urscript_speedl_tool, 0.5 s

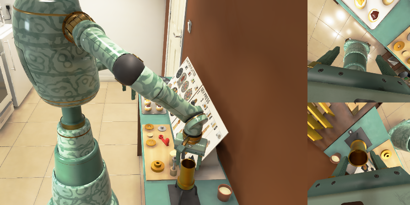R 161 700 739, 0 100 -1, -94 0 33, 66. L -116 739 1355, 0 100 0, 52 0 -86, 110. Base. Camera 881, 2 51 86, 100 -4 0

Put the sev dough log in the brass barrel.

speedl(in_tool([-0.102, 0.055, -0.061, 0.00, 0.00, -0.48]), a=5) # right
rq_move(120) # right
speedl(in_tool([0.000, 0.000, 0.000, 0.00, 0.00, 0.00]), a=5) # left
rq_move(0) # left
set_base([0.000, 0.000, 0.000])
